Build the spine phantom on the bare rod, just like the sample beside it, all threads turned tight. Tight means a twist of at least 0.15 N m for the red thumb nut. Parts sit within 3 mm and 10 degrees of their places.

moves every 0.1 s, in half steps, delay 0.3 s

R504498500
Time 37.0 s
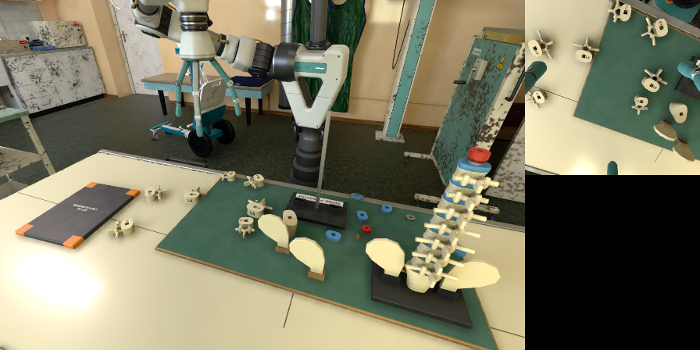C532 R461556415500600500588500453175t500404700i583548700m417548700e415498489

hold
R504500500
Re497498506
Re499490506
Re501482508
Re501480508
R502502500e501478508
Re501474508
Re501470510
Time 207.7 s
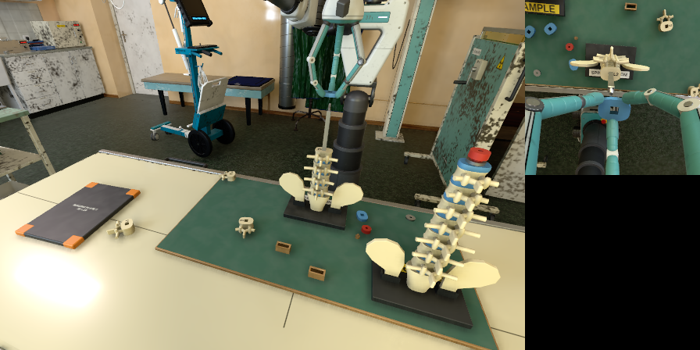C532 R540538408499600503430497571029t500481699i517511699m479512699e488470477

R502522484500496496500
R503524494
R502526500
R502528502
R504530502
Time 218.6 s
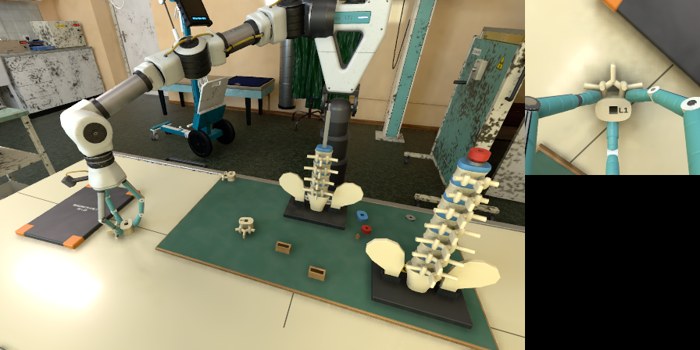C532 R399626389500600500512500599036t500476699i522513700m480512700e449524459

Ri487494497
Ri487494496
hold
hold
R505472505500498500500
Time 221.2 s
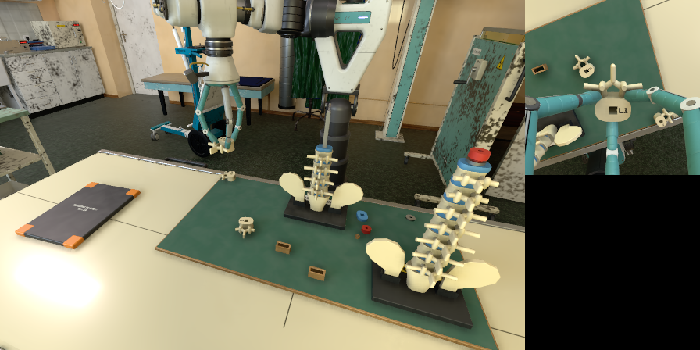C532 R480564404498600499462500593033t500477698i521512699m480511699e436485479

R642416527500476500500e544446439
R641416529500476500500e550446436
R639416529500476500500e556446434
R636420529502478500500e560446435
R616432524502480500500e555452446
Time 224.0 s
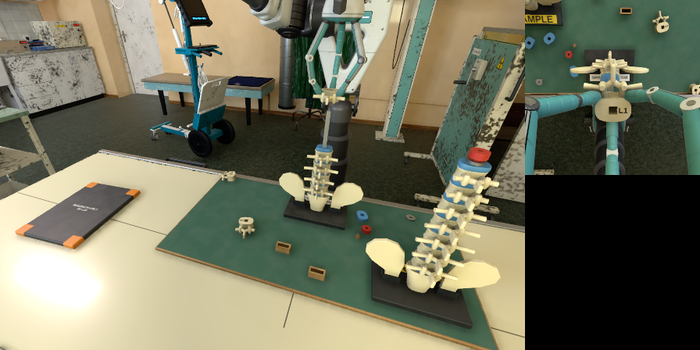C532 R540538405498600501435498576033t500477698i521512699m480511699e463467446

R502532502
R502530502
R502520500
R504510500t500508498i486494496
hold
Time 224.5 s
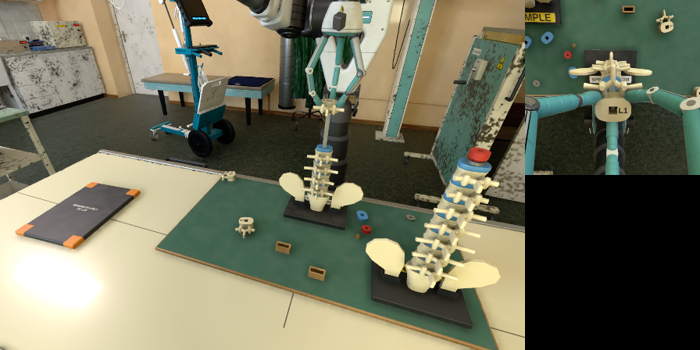C532 R540546405498600501435498576033t500477698i521512699m480511699e463471445

hold
hold
R504520502
R502544502e496518498
R502576502e495532493
R502590500
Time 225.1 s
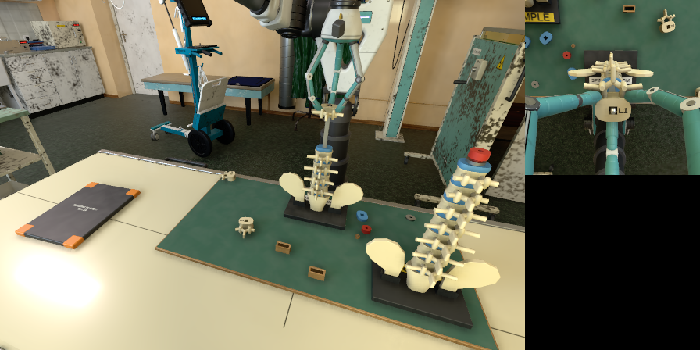C532 R540547405498600501435498576033t500477698i520512699m480511699e463472444

R504584500
R504570500
R502552502
R502540502t500506499i490495497m510495497
R502524502t500502500i497498499m504498499
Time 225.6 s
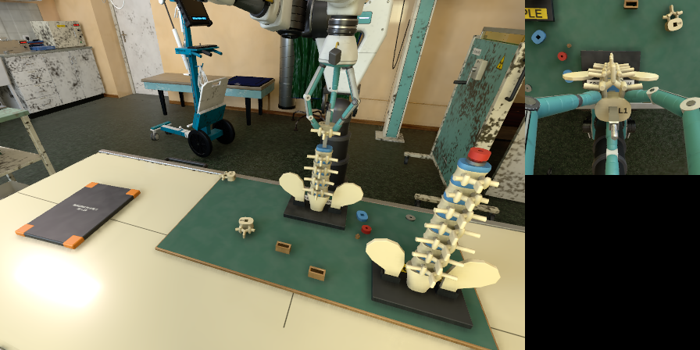C532 R540563405498600501435498576034t500477698i520512699m480511699e462478442

Rt500499500i501500500m499500500
Rt500499500i501501500m499501500
Rt500498500i501501500m498501500
Rt500498500i502501500m498501500
Rt500497500i503502500m497502500
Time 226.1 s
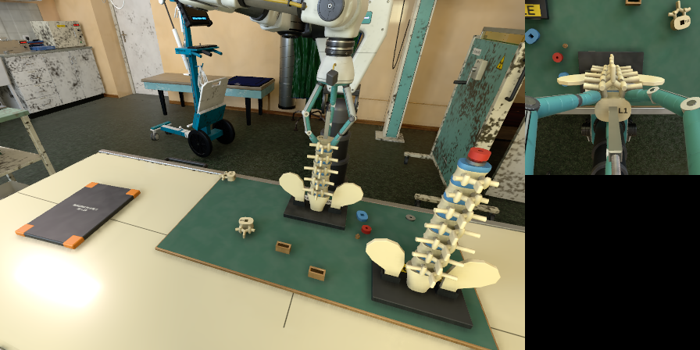C532 R540568405498600501435498576036t500476699i522513699m479511699e462481441

hold
Rm499501500
hold
hold
hold
hold
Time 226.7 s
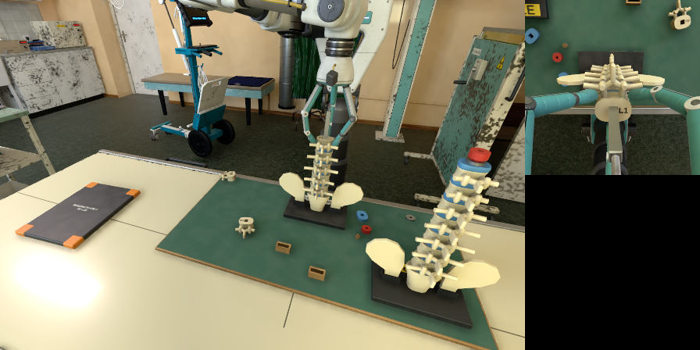C532 R540568405498600501435498576044t500472699i525515699m475514699e462481441

hold
R502478500
R494458499t500499500i501499500
R460446497i500499500
R425448491
R392456475
R380466457e446500562
R381480435e460502547
R387496420
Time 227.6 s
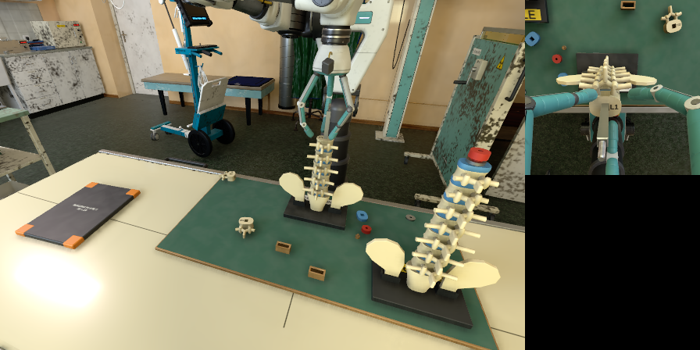C532 R533561404498600501435498576044t500472699i525514699m475514699e456479448

R396508409
R407514408
R425514422
R445512441
R468506466
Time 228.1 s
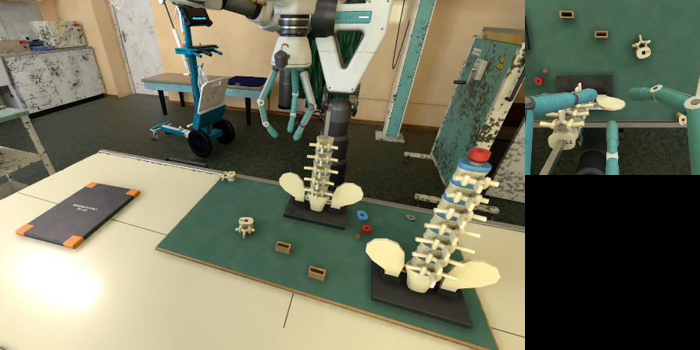C532 R509559390499600502435498576044t500471699i525514699m475514699e451481454

hold
hold
R502498500
hold
hold
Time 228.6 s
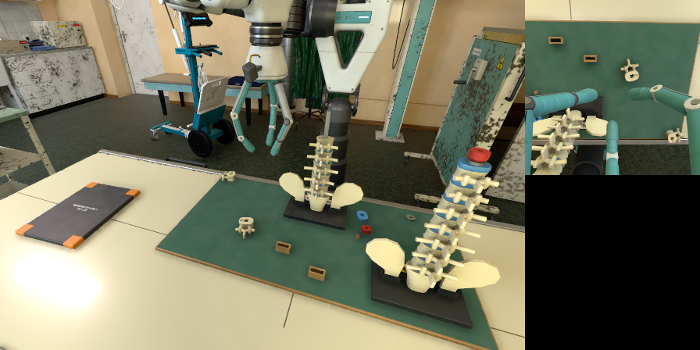C532 R500561380498600502435498576044t500471699i525514699m475514699e452483453

B499502500
B498507500
B495516500
B492525500
B489534500
B487542500
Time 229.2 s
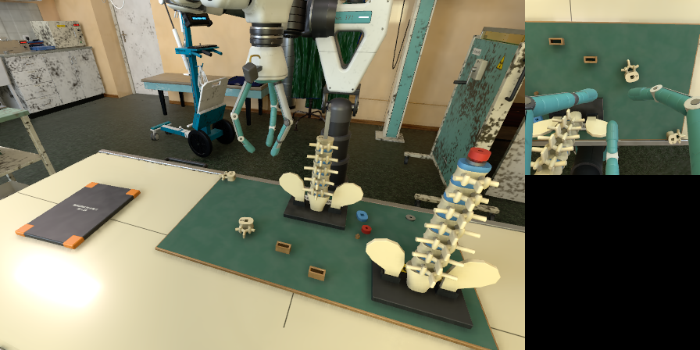C532 R501561380499600501435498576044t500471699i525514699m475514699e454483452

B485549500
B484555500
B482560500
B480564500
B479567501
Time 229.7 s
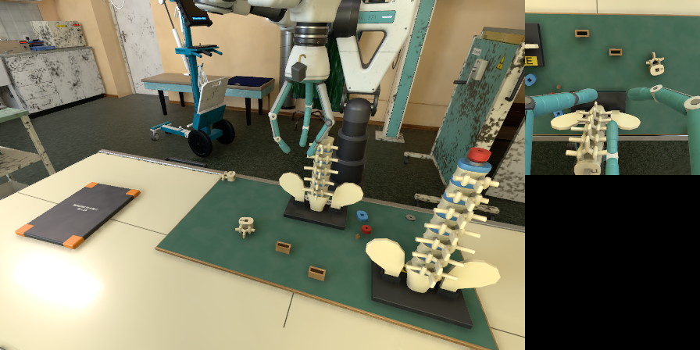C532 R526561378498600501435498576044t500471699i525514699m475514699e478482450

B479569501
B478571500
B478571500
B478570500
B479567501
